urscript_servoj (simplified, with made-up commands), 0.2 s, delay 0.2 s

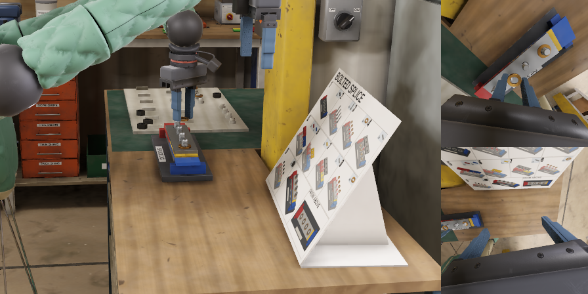R joints 162 73 -134 87 -74 116 -169, 604 -713 332, 0 0 -100, 0 -100 0, 110. L joints 112 -1 -92 96 -68 86 35, 564 -314 114, 0 0 -100, -87 -49 0, 29. Torso joints 479. Camera 164 -1978 581, 27 91 -30, 96 -28 3
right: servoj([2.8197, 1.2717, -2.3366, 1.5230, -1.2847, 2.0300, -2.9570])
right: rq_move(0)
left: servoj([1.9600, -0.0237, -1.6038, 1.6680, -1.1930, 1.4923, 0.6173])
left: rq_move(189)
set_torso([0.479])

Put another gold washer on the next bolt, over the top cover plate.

right: servoj([2.8192, 1.2699, -2.3361, 1.5237, -1.2831, 2.0295, -2.9550])
left: servoj([1.9567, -0.0804, -1.6089, 1.6282, -1.1992, 1.4787, 0.6567])
left: rq_move(211)
